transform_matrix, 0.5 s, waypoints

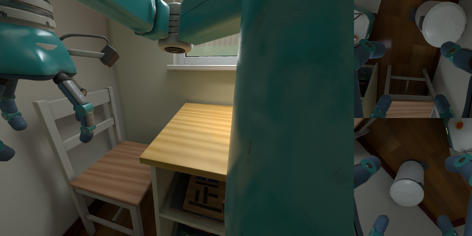R 370 -136 152, 11 3 -99, -38 92 -1, 91, tips 0 -52 123, 52 0 123, 0 52 123, -52 0 123. L 390 212 136, 11 2 -99, 35 93 6, 80, tips 0 47 123, 47 0 123, 0 -47 123, -46 0 123. Base. Head -60 22. Camera 125 -79 239, 46 -80 -37, -87 -50 0
right matrix: -0.916 -0.384 0.112 0.370 -0.383 0.923 0.032 -0.136 -0.116 -0.013 -0.993 0.152; gripper: 0.091; thumb: 0.000 -0.052 0.123; index: 0.052 0.000 0.123; middle: 0.000 0.052 0.123; ring: -0.052 0.000 0.123
left matrix: -0.930 0.351 0.112 0.390 0.355 0.934 0.021 0.212 -0.097 0.059 -0.994 0.136; gripper: 0.080; thumb: 0.000 0.047 0.123; index: 0.047 0.000 0.123; middle: 0.000 -0.047 0.123; ring: -0.046 0.000 0.123
base: 0.000 0.000 0.000
head: -1.049 0.385

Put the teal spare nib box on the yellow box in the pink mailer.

right matrix: -0.989 -0.082 0.121 0.371 -0.093 0.992 -0.087 -0.336 -0.113 -0.097 -0.989 0.138; gripper: 0.096; thumb: 0.000 -0.055 0.123; index: 0.055 0.000 0.123; middle: 0.000 0.055 0.123; ring: -0.055 0.000 0.123
left matrix: -0.930 0.351 0.112 0.389 0.356 0.934 0.022 0.210 -0.097 0.061 -0.993 0.137; gripper: 0.081; ring: -0.047 0.000 0.123
head: -1.047 0.385
